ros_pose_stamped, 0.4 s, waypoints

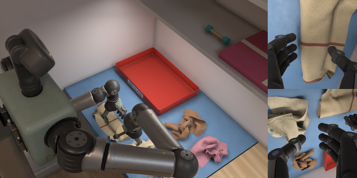R 418 -77 132, 24 30 -93, 6 95 32, 26, tips 0 -23 145, 23 20 147, 0 21 147, -23 21 147. L 435 127 40, -1 0 -100, -100 7 1, 64, tips 0 42 145, 23 -40 147, 0 -40 146, -23 -40 147. Base. Camera -92 -763 1349, 41 55 -73, 81 -59 1
right_pose: {position: {x: 0.4178, y: -0.0773, z: 0.1317}, orientation: {x: 0.046, y: 0.980, z: 0.156, w: 0.114}}
right_gripper: {position: 0.0258}
right_thumb: {thumb_x: 0.0000, thumb_y: -0.0228, thumb_z: 0.1448}
right_index: {index_x: 0.0230, index_y: 0.0205, index_z: 0.1466}
right_middle: {middle_x: 0.0000, middle_y: 0.0206, middle_z: 0.1468}
right_ring: {ring_x: -0.0230, ring_y: 0.0211, ring_z: 0.1466}
left_pose: {position: {x: 0.4353, y: 0.1265, z: 0.0396}, orientation: {x: 0.681, y: -0.732, z: -0.005, w: 0.003}}
left_gripper: {position: 0.0641}
left_thumb: {thumb_x: 0.0000, thumb_y: 0.0418, thumb_z: 0.1448}
left_index: {index_x: 0.0230, index_y: -0.0404, index_z: 0.1466}
left_middle: {middle_x: 0.0000, middle_y: -0.0400, middle_z: 0.1464}
left_ring: {ring_x: -0.0230, ring_y: -0.0400, ring_z: 0.1466}
base: {forward: 0.0000, left: 0.0000, turn_left: 0.000}

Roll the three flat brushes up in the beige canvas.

right_pose: {position: {x: 0.4182, y: -0.0765, z: 0.1325}, orientation: {x: 0.046, y: 0.980, z: 0.155, w: 0.115}}
right_gripper: {position: 0.0269}
right_thumb: {thumb_x: 0.0000, thumb_y: -0.0237, thumb_z: 0.1446}
right_index: {index_x: 0.0230, index_y: 0.0208, index_z: 0.1467}
right_middle: {middle_x: 0.0000, middle_y: 0.0216, middle_z: 0.1467}
right_ring: {ring_x: -0.0230, ring_y: 0.0212, ring_z: 0.1466}
left_pose: {position: {x: 0.4353, y: 0.1265, z: 0.0376}, orientation: {x: 0.679, y: -0.734, z: -0.006, w: 0.002}}
left_gripper: {position: 0.0645}
left_thumb: {thumb_x: 0.0000, thumb_y: 0.0417, thumb_z: 0.1448}
left_index: {index_x: 0.0230, index_y: -0.0403, index_z: 0.1466}
left_middle: {middle_x: 0.0000, middle_y: -0.0404, middle_z: 0.1464}
left_ring: {ring_x: -0.0230, ring_y: -0.0399, ring_z: 0.1466}
base: {forward: 0.0000, left: 0.0003, turn_left: 0.000}
